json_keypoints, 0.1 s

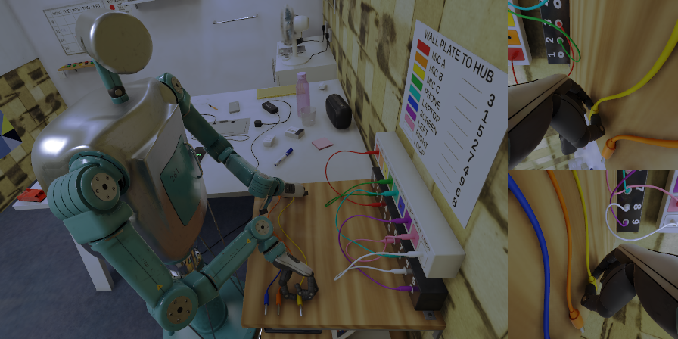R 432 -218 2, -3 -67 -74, 100 -2 -2, 3, tips 17 33 107, 18 59 108, 7 43 74. L 432 212 2, -1 67 -74, -100 1 2, 2, tips 17 -34 107, 18 -60 108, 6 -44 74. Base. Camera 457 -626 778, -15 78 -60, 99 7 -15
{"right": {"points": [435.7, -137.3, 90.9, 419.9, -217.3, 2.1, 443.1, -217.9, 1.5], "thumb": [17.4, 33.1, 106.7], "index": [18.2, 59.2, 108.0], "middle": [6.5, 43.4, 73.7]}, "left": {"points": [433.2, 131.3, 90.8, 420.6, 211.7, 1.9, 443.0, 211.6, 1.4], "thumb": [17.4, -34.2, 106.6], "index": [18.1, -59.6, 107.9], "middle": [6.5, -43.6, 74.5]}, "base": [0.0, 0.0, 0.000]}

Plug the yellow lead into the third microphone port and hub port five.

{"right": {"points": [434.7, -137.4, 88.6, 419.9, -217.5, -0.1, 439.9, -218.0, -0.7], "thumb": [18.4, 41.1, 102.7], "index": [19.2, 52.2, 104.1], "middle": [6.5, 43.3, 70.7]}, "left": {"points": [432.1, 131.5, 88.7, 420.4, 212.0, -0.1, 440.4, 211.9, -0.6], "thumb": [18.4, -39.2, 102.6], "index": [19.1, -53.6, 103.8], "middle": [6.5, -43.6, 71.5]}, "base": [0.1, 0.0, 0.000]}
